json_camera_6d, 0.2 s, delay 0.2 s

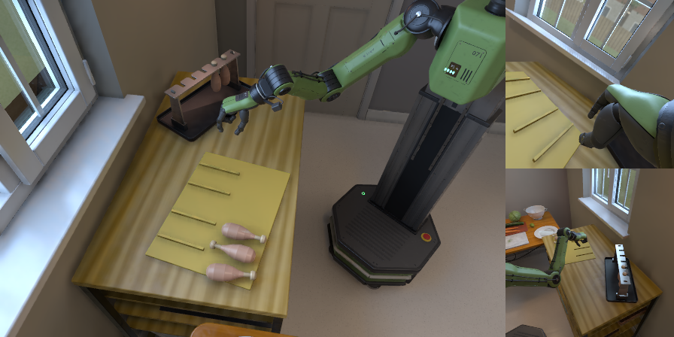R -73 -121 1094, -25 69 68, -97 -15 -20, 20, tips 15 22 125, 15 71 126, 6 44 74, -10 40 66. Base. Camera 913, 1 -65 -76
{"arm": {"position": [-0.073, -0.121, 1.094], "rotation": [0.036, 0.704, -0.709, -0.969, -0.150, -0.197], "gripper": 0.020, "thumb": [0.015, 0.022, 0.125], "index": [0.015, 0.071, 0.126], "middle": [0.006, 0.044, 0.074], "ring": [-0.010, 0.040, 0.066]}, "base": [0.000, 0.000, 0.000]}

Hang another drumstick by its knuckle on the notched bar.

{"arm": {"position": [-0.070, -0.128, 1.095], "rotation": [0.034, 0.701, -0.712, -0.967, -0.156, -0.200], "gripper": 0.019, "thumb": [0.016, 0.023, 0.125], "index": [0.016, 0.071, 0.125], "middle": [0.006, 0.044, 0.074], "ring": [-0.010, 0.040, 0.066]}, "base": [0.032, 0.000, 0.006]}
